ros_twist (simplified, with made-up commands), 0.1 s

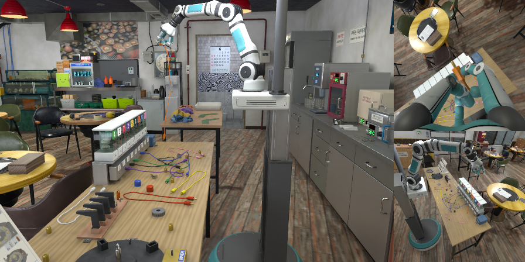R 662 -357 1575, 63 -14 -76, -77 -1 -64, 39, tips 0 28 100, 13 -1 144, 16 22 108, -16 22 109, -14 -2 144. Base. Camera 183 1751 1418, 10 -97 -21, -99 -11 -1

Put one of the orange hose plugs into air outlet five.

twist: {linear: {x: 0.000, y: 0.000, z: 0.000}, angular: {x: 0.00, y: 0.00, z: 0.00}}
gripper: {position: 0.039}
thumb: {thumb_x: 0.000, thumb_y: 0.000, thumb_z: 0.000}
index: {index_x: 0.000, index_y: 0.000, index_z: 0.000}
middle: {middle_x: 0.000, middle_y: 0.000, middle_z: 0.000}
ring: {ring_x: 0.000, ring_y: 0.000, ring_z: 0.000}
little: {little_x: 0.000, little_y: 0.000, little_z: 0.000}
cmd_vel: {linear: {x: 0.000, y: 0.000}, angular: {z: 0.00}}
